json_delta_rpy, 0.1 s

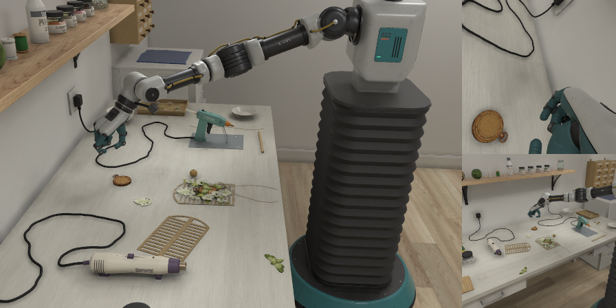R 271 -864 91, -11 -13 -98, 77 -64 0, 17, tips 17 24 106, 17 70 108, 6 43 74, -10 40 66, -22 39 60. Camera 1586 -466 739, -90 -2 -44, -3 100 3

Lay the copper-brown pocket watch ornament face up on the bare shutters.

{"arm": {"position": {"x": -0.2, "y": 0.0, "z": -13.3}}}
